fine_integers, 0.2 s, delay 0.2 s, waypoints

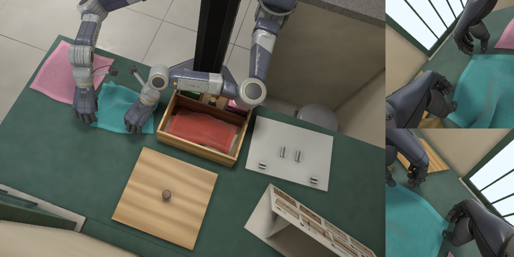R 555 -292 56, 1 0 -100, 96 29 1, 24, tips 15 27 124, 21 66 125, 4 67 125, -12 67 122, -28 69 109. L 532 -133 58, 0 0 -100, -92 40 0, 25, tips 15 -27 124, 21 -67 125, 4 -67 126, -13 -67 122, -27 -69 109. Base. Camera 896 139 1130, -36 -6 -93, -32 94 7
55484,-29159,5602,18735,25131,59,2436,1518,2727,12382,2101,6633,12504,402,6693,12503,-1244,6728,12200,-2784,6910,10914,53197,-13275,5843,-17232,26265,-72,2451,1523,-2724,12402,2071,-6676,12540,388,-6673,12553,-1255,-6715,12167,-2739,-6938,10949,0,0,0

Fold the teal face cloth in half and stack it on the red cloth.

55516,-29077,4670,18733,25133,61,1775,1516,3085,12391,2101,6253,12507,402,6295,12504,-1244,6128,12200,-2784,6410,10914,53050,-13204,4920,-17232,26266,-71,1597,1526,-3124,12400,2071,-6176,12540,388,-6073,12553,-1255,-6215,12167,-2739,-6438,10949,5,-2,-2
